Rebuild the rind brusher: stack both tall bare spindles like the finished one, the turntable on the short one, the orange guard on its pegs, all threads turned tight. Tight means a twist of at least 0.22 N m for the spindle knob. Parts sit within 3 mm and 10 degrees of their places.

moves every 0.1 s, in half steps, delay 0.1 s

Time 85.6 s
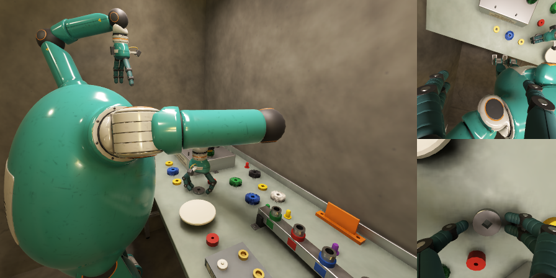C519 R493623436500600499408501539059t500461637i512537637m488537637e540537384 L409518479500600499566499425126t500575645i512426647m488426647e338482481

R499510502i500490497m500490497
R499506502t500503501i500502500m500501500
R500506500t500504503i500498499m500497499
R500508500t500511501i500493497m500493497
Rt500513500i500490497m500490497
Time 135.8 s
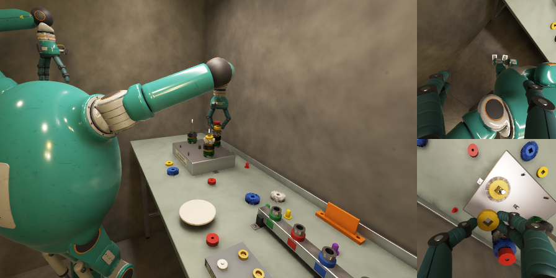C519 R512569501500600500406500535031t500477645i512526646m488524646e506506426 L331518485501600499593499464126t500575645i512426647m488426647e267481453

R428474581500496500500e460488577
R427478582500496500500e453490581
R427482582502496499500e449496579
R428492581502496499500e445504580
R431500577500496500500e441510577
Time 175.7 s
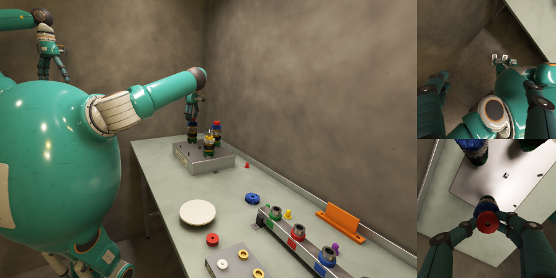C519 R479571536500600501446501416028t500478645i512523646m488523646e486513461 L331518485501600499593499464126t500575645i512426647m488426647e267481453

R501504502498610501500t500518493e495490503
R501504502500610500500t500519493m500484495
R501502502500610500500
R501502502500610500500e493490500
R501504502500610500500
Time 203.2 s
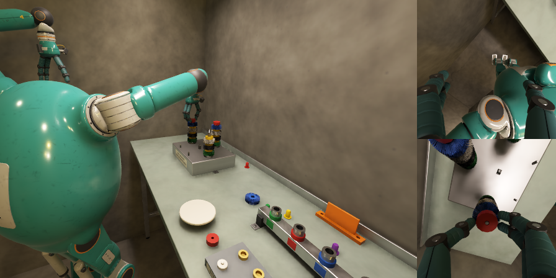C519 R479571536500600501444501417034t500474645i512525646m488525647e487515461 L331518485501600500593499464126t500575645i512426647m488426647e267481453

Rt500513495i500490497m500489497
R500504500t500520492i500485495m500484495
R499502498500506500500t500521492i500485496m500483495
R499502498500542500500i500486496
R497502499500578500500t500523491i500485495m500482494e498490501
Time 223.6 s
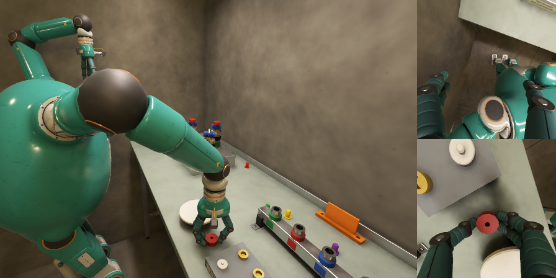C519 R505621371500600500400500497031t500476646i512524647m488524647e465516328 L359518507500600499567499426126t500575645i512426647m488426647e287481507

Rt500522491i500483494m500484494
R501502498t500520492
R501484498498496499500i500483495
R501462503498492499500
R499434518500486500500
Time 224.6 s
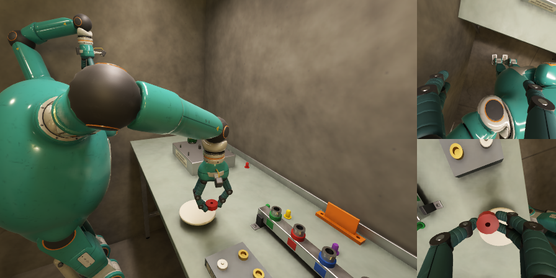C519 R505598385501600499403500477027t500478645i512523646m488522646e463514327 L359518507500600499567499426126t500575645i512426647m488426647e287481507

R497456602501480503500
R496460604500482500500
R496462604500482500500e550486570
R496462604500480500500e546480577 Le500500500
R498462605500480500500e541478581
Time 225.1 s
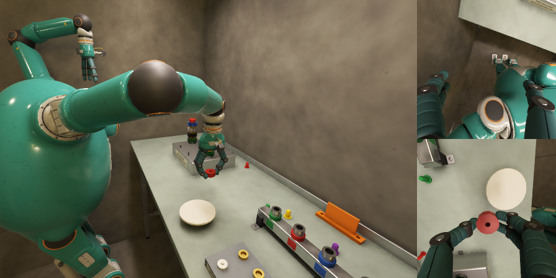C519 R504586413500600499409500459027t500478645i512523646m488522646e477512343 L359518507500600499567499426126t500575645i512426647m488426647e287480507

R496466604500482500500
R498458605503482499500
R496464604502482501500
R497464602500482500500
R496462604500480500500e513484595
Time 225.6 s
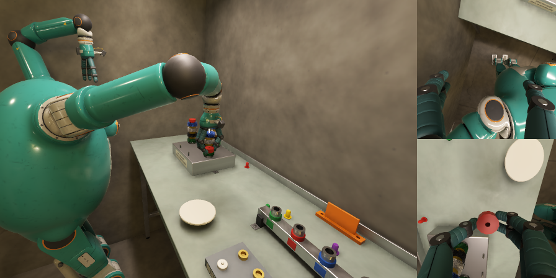C519 R503576442500600499417500444027t500478645i512523646m488522646e487507367 L359518507500600499567499426126t500575645i512426647m488426647e287481507

R496462604500480500500e507486596
R497462602501482498500e501488595
R497464602503482499500e497492599
R497460602503482499500e488492601
R497464602500482500500e482498605
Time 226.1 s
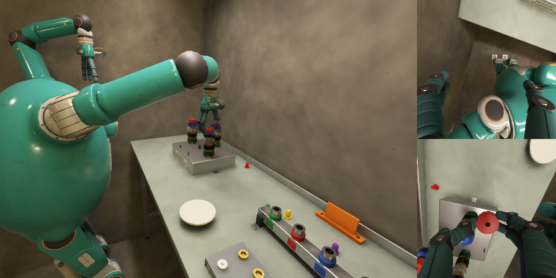C519 R502565470500600500429500430027t500478645i512523646m488522646e488504394 L359518507500600499567499426126t500575645i512426647m488426647e287481507

R496466597500482500500e476502604
R496474576501486498500e475502580
R499480550501492498500e479500553
R501492523
R502500505500498500500
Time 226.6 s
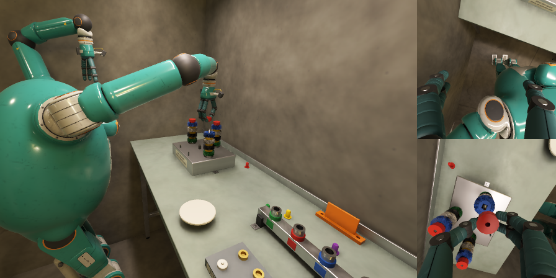C519 R500558491500600499438499421027t500478645i512523646m488522646e482504418 L359518507500600499567499426126t500575645i512426647m488426647e287481507

hold
hold
R507514495
R516528493
R516536493
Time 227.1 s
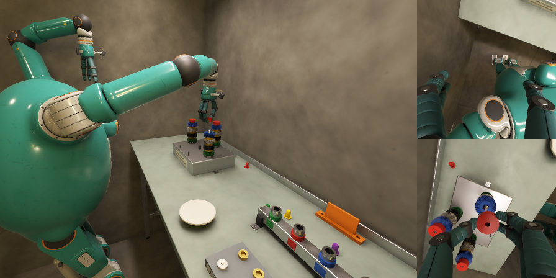C519 R502560490500600499439500421027t500478645i512523646m488522646e482505418 L359518507500600499567499426126t500575645i512426647m488426647e287481507

R509534496
R501532498
R498526499
R500516500
hold
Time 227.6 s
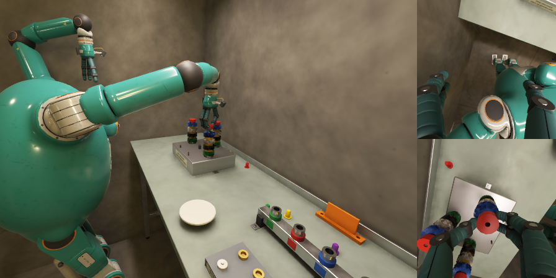C519 R503568490500600500439500421027t500478645i512523646m488522646e484509417 L359518507500600499567499426126t500575645i512426647m488426647e287481507

Rt500513495i500487496m500490497
Rt500513496m500490498
hold
R501504498i500488496
R501510498
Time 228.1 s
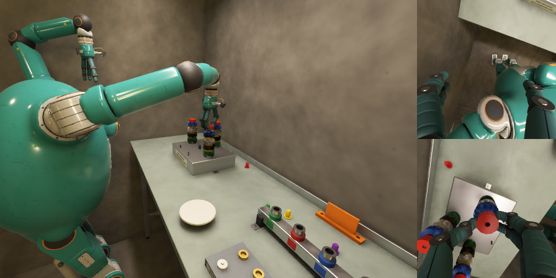C519 R503569489500600500439500421028t500478645i512523646m488522646e484510417 L359518507500600499567499426126t500575645i512426647m488426647e287481507

R502514501
R502514501500508500500t500516494i500487496
R503508499500546500500t500514495i500488497m500491497e497492501
R504504498500588500500m500490497e496486500
R504504498500606500500t500516494i500487496m500489496
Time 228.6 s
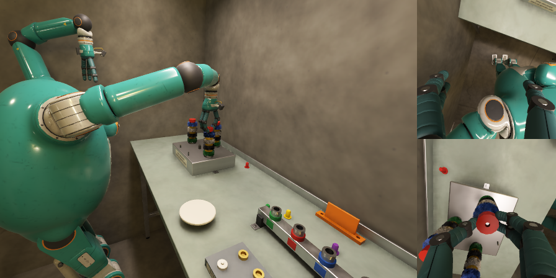C519 R503571490500600500422500437028t500478645i512523646m488522646e484510417 L359518507500600499567499426126t500575645i512426647m488426647e287481507

R504504498500610500500t500518493i500485495m500487496e496490500
R504504498500612500500t500519493i500484495m500486496
R503504499500612500500i500483495e495488502
R503504499500610500500t500519493
R503504499500610500500e495486502
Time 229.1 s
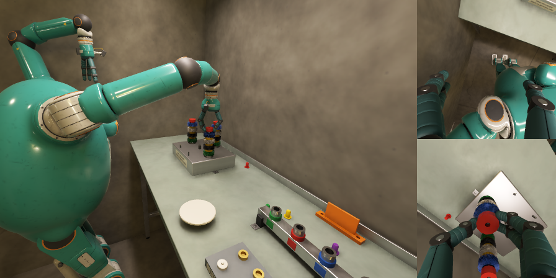C519 R503571489500600500406500535027t500478645i512523646m488522646e483507418 L359518507500600499567499426126t500575645i512426647m488426647e287481507

R503504499500612500500
R503504499500612500500e492486502
R503504499500610500500
R503504499500610500500e490484501
R503504499500612500500
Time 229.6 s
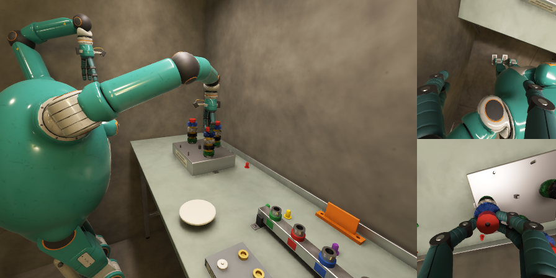C519 R503571489499600500482500598027t500478645i512523646m488522646e481503418 L358518507500600499567499426126t500575645i512426647m488426647e287481507

R503504499500604500500
R504504500500566500500e494490503
hold
hold
hold
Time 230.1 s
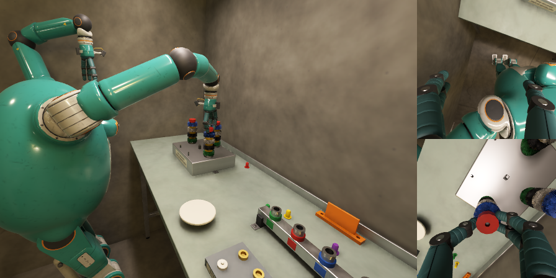C519 R503571489500600500540500592027t500478645i512523646m488522646e479500419 L358518507500600499567499426126t500575645i512426647m488426647e287481507

R503504499500516500500t500518493i500484495m500487496
R501504498500536500500
R500504500500564500500
R500504500500588500500e489486507
R500504500500598500500
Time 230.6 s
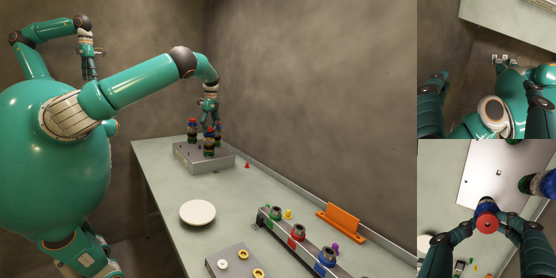C519 R502571489500600500570500572027t500478645i512523646m488522646e479499419 L359518507500600499567499426126t500575645i512426647m488426647e287481507

R500504500500602500500
R502504501501602503500e499500502
R502504501501600503500e504508500
R502504501500600500500
R502504501500602500500e501502503
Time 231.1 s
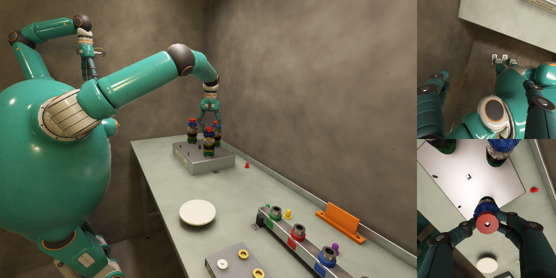C519 R502571489500600501599500486027t500478645i512523646m488522646e477497420 L359518507500600499567499426126t500575645i512426647m488426647e287481507

R502504501499602502500
R502504501499600502500e501504503
R502504501500600500500
R502504501500602500500
R502504501500602500500
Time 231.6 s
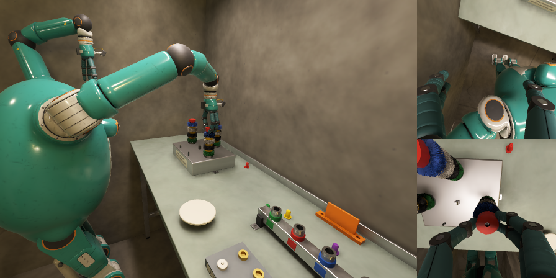C519 R503571490501600500546500411027t500478645i512523646m488522646e477497421 L359518507500600499567499426126t500575645i512426647m488426647e287481507

R503504499502594501500
R503504499502560501500
hold
hold
hold
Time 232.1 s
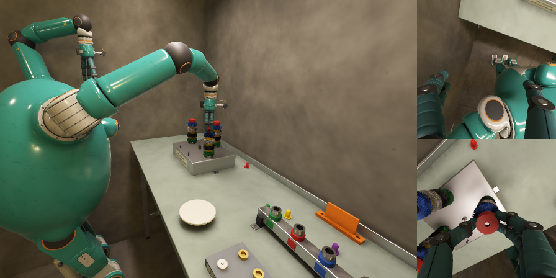C519 R503572490501600500493500400027t500478645i512523646m488522646e475496422 L359518507500600499567499426126t500575645i512426647m488426647e287481507

R502502501t500509497i500492498m500494498
Rt500499500i500499500m500499500
R502500501500500500500t500498500i500501500m500501500
R502498501500492500500t500498500i500503500m500503500
R502500501500454500500t500497500i500504500m500504500e501502498
R502500501500414500500t500493500i500507500m500507500
R500498500500394500500t500494500i500505500m500507500
R499500497500390500500m500505500e514514492
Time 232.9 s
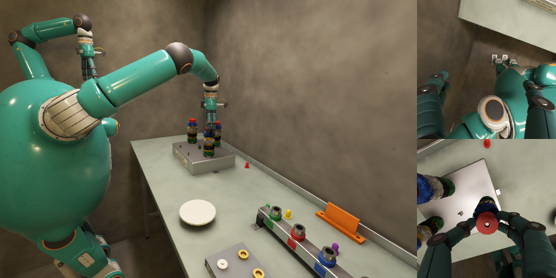C519 R503571490501600500526500404037t500473645i512527646m488526646e476497422 L359518507500600499567499426126t500575645i512426647m488426647e287481507

R501500498501390498500m500502500
R500500500500390500500
R500502500498390499500e510514494
R500500500500390500500
R500498500500390500500
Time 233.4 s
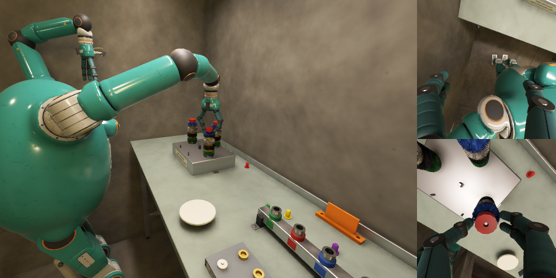C519 R503571489500600500596500474045t500469645i512531647m488531646e480501419 L359518507500600499567499426126t500575645i512426647m488426647e287481507

R500498500501390498500e506512494
R498502499500390500500
R497500501500390500500
R501506498498392499500e507514499
R503500499500390500500
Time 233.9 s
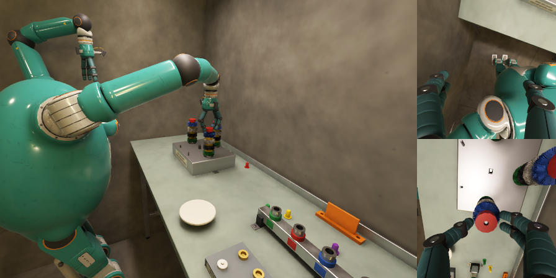C519 R503571489500600501572500570045t500469645i512531647m488531646e482505418 L359518507500600499567499426126t500575645i512426647m488426647e287480507

R500498500500390500500
R500500500501390498500e505510498
R500500500501390498500
R500498500498390499500
R500500500498390499500e503510502
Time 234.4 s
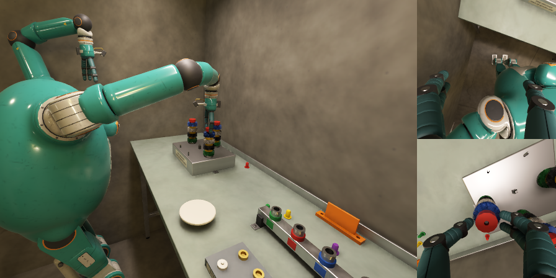C519 R503571489500600501476499597045t500469645i512531647m488531646e484508417 L359518507500600499567499426126t500575645i512426647m488426647e287481507

R500500500500390500500
R498498499500390500500
R501500498500390500500e503508499
R501502498500390500500
R500500500501390498500
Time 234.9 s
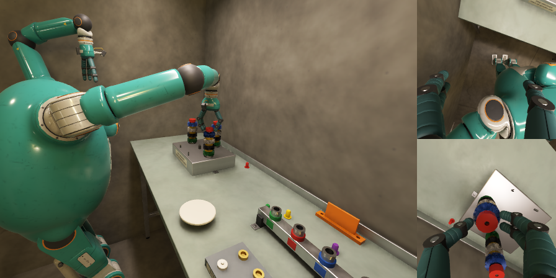C519 R503570489499600500404499529045t500469645i512531647m488531646e485511417 L359518507500600499567499426126t500575645i512426647m488426647e287481507

R500500500501390498500e503506499
R500500500498392499500t500504500i500496500m500496500
R499498502498390499500t500511500i500488500m500488500
R500502500500398500500t500508500i500492500m500492500e503508499
R500502500500436500500t500507498i500495499m500495499
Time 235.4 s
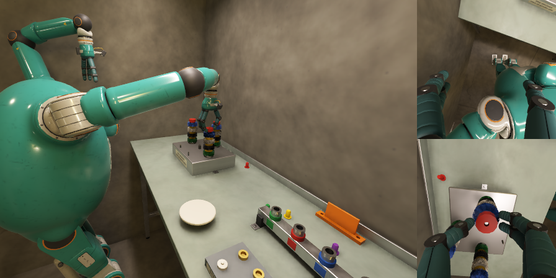C519 R503570489500600499426500432038t500472646i512527647m488528646e486514417 L359518507500600499567499426126t500575645i512426647m488426647e287481507

Rt500513495i500492497m500491497
R498502499500496500500t500522491i500486495m500485495
R498502499500506500500t500522491i500486495m500484495
R498502499500544500500t500524490i500486495m500482494
R498502499502584501500
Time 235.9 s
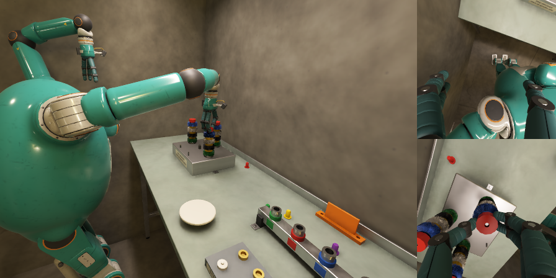C519 R503571489501600499447500415026t500477645i512519645m488523646e486514417 L359518507500600499567499426126t500575645i512426647m488426647e287481507

R497502501502602501500t500523491e498490499
R497502501500602500500
R497502501500602500500
R499502502500604500500e497490501
R499502502500604500500
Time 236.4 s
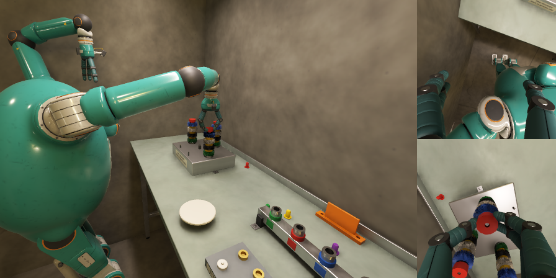C519 R503571489500600500401500487026t500478644i512519645m488523646e485513416 L359518507500600499567499426126t500575645i512426647m488426647e287481507

R501500503500602500500
R501500503502602501500e495488502
R502502504502604501500
R502502504500604500500
R503502502500604500500t500521491e495488504
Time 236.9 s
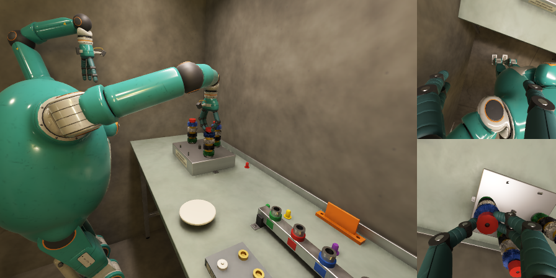C519 R502571489499600500433500574026t500478644i512519645m488523646e484510416 L359518507500600499567499426126t500575645i512426647m488426647e287481507

R505500503500602500500
R506500501500602500500
R506500501500604500500e495486502
R507500499500604500500
R507502499500604500500
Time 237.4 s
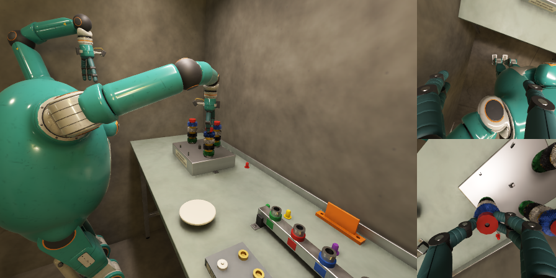C519 R502571489499600500523500597026t500478644i512519645m488523646e483507417 L358518507500600499567499426126t500575645i512426647m488426647e287481507

R507500499500604500500e493486501
R506500497500604500500
R506502497500604500500
R506500497500604500500e491484504
R506500494498602499500
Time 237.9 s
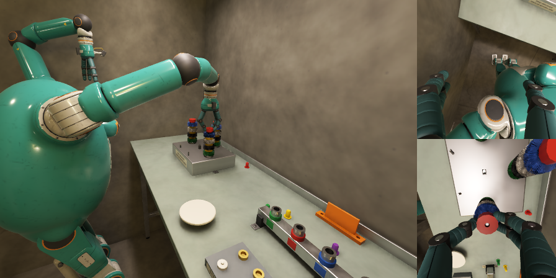C519 R502571490499600501594500535026t500478644i512519645m488523646e482504418 L359518507500600499567499426126t500575645i512426647m488426647e287481507

R506500494498604499500
R503502495500604500500e491484504
R503500495500604500500
R501500494499604502500
R501500494499602502500e488484505
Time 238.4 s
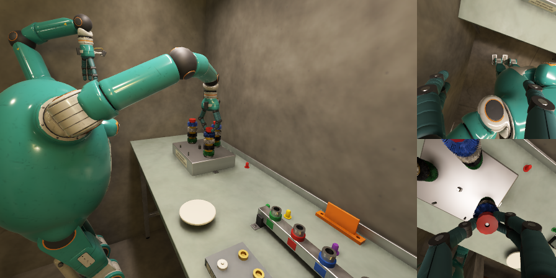C519 R503571490501600501582500442026t500478644i512519645m488523646e479499420 L359518507500600499567499426126t500575645i512426647m488426647e287481507

R498500495500602500500
R498500495500604500500
R498500496499596502500e486486508
R498500496499560502500
R497500498500520500500
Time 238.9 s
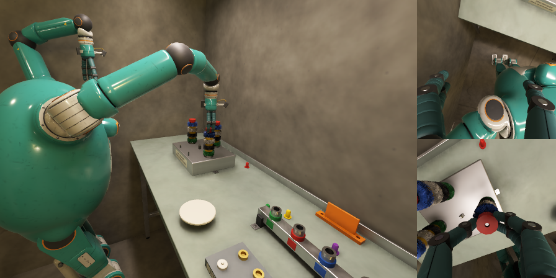C519 R503571489500600500500500400026t500478644i512519645m488523646e476496422 L359518507500600499567499426126t500575645i512426647m488426647e287481507

hold
hold
Rt500511497i500493498m500491498
R497498498t500501500i500499500m500499500
R497496498t500499500i500502500m500501500
R497496498500492500500t500498500i500503500m500503500
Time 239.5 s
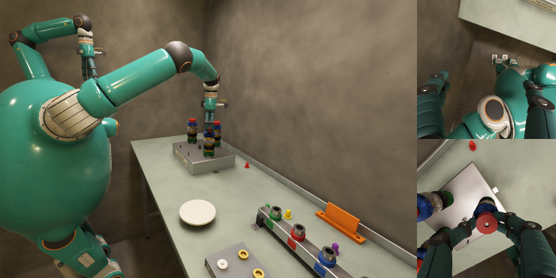C519 R503571489501600500491500400028t500476645i512520645m488523646e475495422 L359518507500600499567499426126t500575645i512426647m488426647e287481507

R496498500500454500500t500497499i500504500m500504500
R498498499500412500500t500495499i500508500m500506500e509510492
R501500498500392500500t500494500i500508501
R503500499500390500500
R501504498498392499500t500498501e513516494
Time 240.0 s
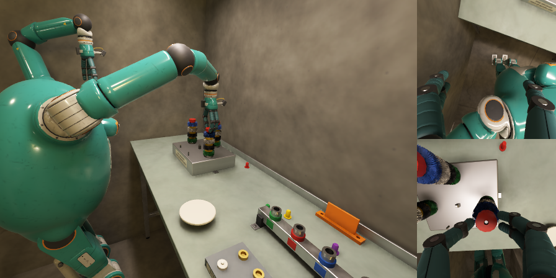C519 R503570489500600500554500416042t500470645i512528646m488529646e477497420 L359518507500600499567499426126t500575645i512426647m488426647e287481507

R500500500501390498500
R499498502501390498500e508512493
R500498500500390500500
R500500500500390500500
R501506498498390499500e511514497
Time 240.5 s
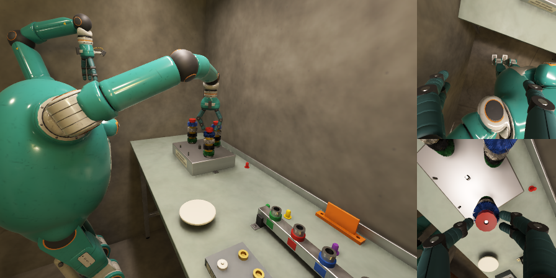C519 R503570489500600501600500503044t500468646i512530646m488530646e480501418 L359518507500600499567499426126t500575645i512426647m488426647e287480507

R502500501500390500500
R500498500500392500500
R501496498501392498500e505510496
R498500499501390498500
R497502501498390499500
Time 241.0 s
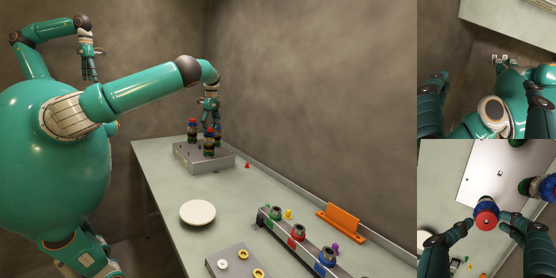C519 R503570489500600501549499587044t500468646i512530646m488530646e483505417 L359518507500600499567499426126t500575645i512426647m488426647e287481507

R500506500498390499500e505514503
R502500501500390500500
R500496500500390500500
R500500500500390500500e504510500
R500502500500390500500
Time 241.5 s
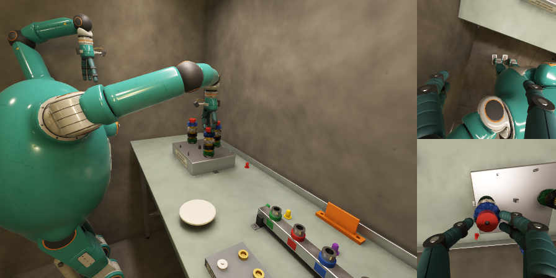C519 R503570489499600500449500586044t500468646i512530646m488530646e484509417 L359518507500600499567499426126t500575645i512426647m488426647e287481507

R500500500501390498500
R500498500501390498500e501506498
R500500500498390499500
R500500500498390499500
R500506500500390500500e504510500
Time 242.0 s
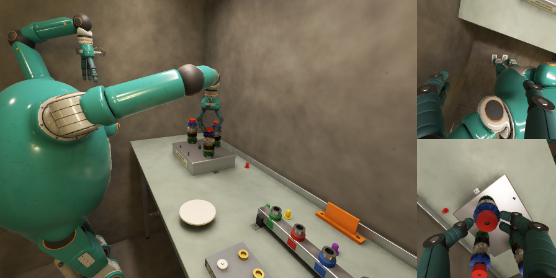C519 R503570489500600499400500500044t500468646i512530646m488530646e485512417 L359518507500600499567499426126t500575645i512426647m488426647e287481507

R500502500500390500500t500504500i500496500m500497500
R500498500501390498500t500512500i500489500m500489500
R500498500501398498500t500506499i500496500m500496500e504506498
R501500498500436500500t500502500i500498500
R497502501i500496500m500496500
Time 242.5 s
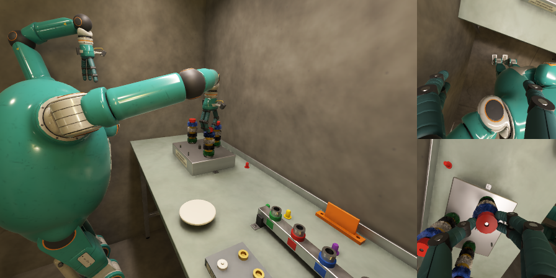C519 R503570489501600500443500418032t500474646i512524646m488524646e486514416 L359518507500600499567499426126t500575645i512426647m488426647e287481507

R497504501500496500500m500496500
R497504501500506500500
R500502500500544500500t500505499
R500502500500582500500t500515495i500492497m500492497e497492501
R500502500500600500500t500523492i500486495m500485495
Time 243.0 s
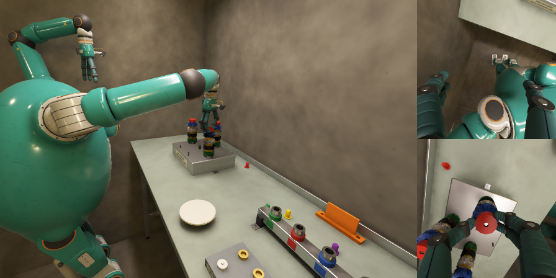C519 R503571489500600500429500429030t500474646i512520646m488522647e486515416 L359518507500600499567499426126t500575645i512426647m488426647e287481507

R500500500500602500500t500523491i500485494m500482494
R499498502500602500500i500485495e496488502
R499498502500602500500t500520492
R501498503502604501500i500486495
R502498501502604501500t500519493e496488500
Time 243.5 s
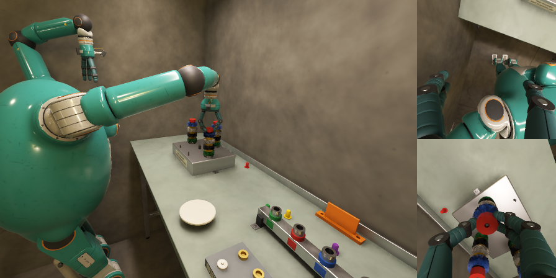C519 R503571489500600499401500517026t500477645i512519646m488522646e485512417 L359518507500600499567499426126t500575645i512426647m488426647e287481508

R502498501500602500500m500483494
R503498502500602500500t500518493
R503498502500602500500e495488502
R503498502500604500500t500518494i500487496m500483495
R504498500500604500500
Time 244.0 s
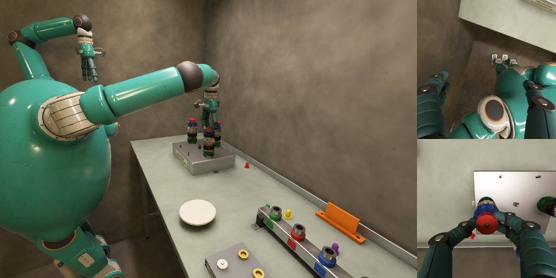C519 R502571489499600500458500591026t500477645i512519646m488522646e484510417 L359518507500600499567499426126t500575645i512426647m488426647e287481507

R504498500500604500500e494486499
R505498498500604500500t500517494m500484495
R505498498500604500500
R505500498500602500500e495486502
R505500498500602500500t500516494i500489496m500485495
